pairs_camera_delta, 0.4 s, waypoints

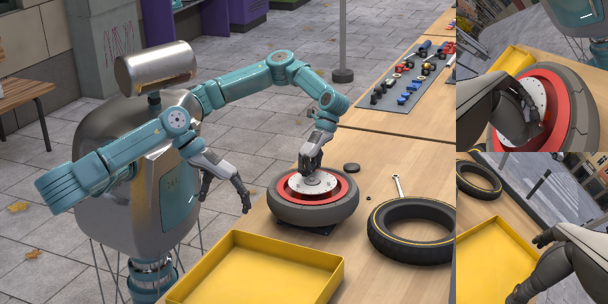R -10 116 1484, 8 89 44, 89 14 -43, 96, tips 15 -12 123, 21 106 124, 4 106 125. L 244 68 1878, 8 89 44, 66 -38 65, 2, tips 18 -34 106, 18 -58 108, 6 -44 63. Base. Camera 1020, -8 -90 -44

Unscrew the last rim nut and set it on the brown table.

R: position x=+0 y=+0 z=+0 rotation rx=+0.0 ry=+0.1 rz=+0.0 thumb thumb_x=+0 thumb_y=+0 thumb_z=+0 index index_x=+0 index_y=+0 index_z=+0 | L: position x=+1 y=-1 z=+3 rotation rx=-4.2 ry=-40.5 rz=-19.3 grip=-2 thumb thumb_x=+0 thumb_y=-1 thumb_z=-1 index index_x=+1 index_y=+6 index_z=-3 middle middle_x=+0 middle_y=+0 middle_z=+0 | base forward=+0 left=+0 turn_left=+0.0
